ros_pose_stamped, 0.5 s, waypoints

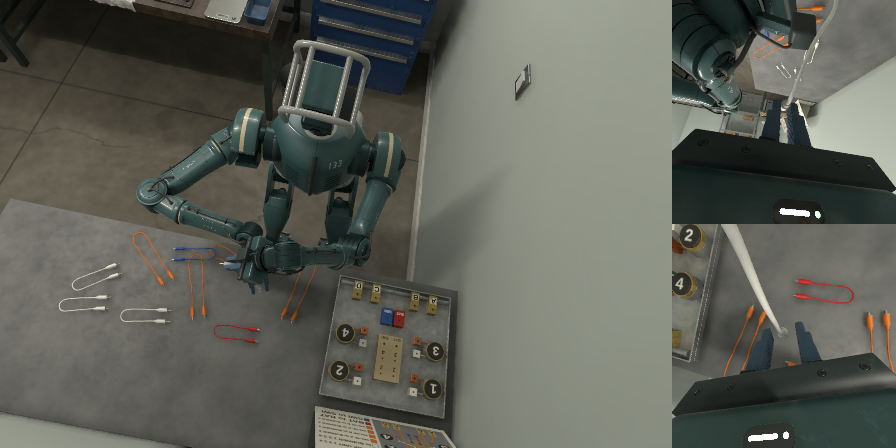R 459 -106 938, 48 19 -86, 37 -93 0, 32. L 467 -169 1168, -3 -71 -70, 100 -4 0, 11. Base. Camera 787 18 2203, -42 6 -91, -12 99 12
right_pose: {position: {x: 0.4593, y: -0.1062, z: 0.9381}, orientation: {x: -0.946, y: -0.183, z: -0.263, w: 0.051}}
right_gripper: {position: 0.0316}
left_pose: {position: {x: 0.4671, y: -0.1693, z: 1.1677}, orientation: {x: 0.665, y: 0.640, z: -0.278, w: 0.265}}
left_gripper: {position: 0.0106}
base: {forward: 0.0000, left: 0.0000, turn_left: 0.000}

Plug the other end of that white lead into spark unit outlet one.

right_pose: {position: {x: 0.4593, y: -0.1063, z: 0.9381}, orientation: {x: -0.946, y: -0.184, z: -0.263, w: 0.051}}
right_gripper: {position: 0.0000}
left_gripper: {position: 0.0000}
base: {forward: -0.0002, left: 0.0000, turn_left: 0.000}
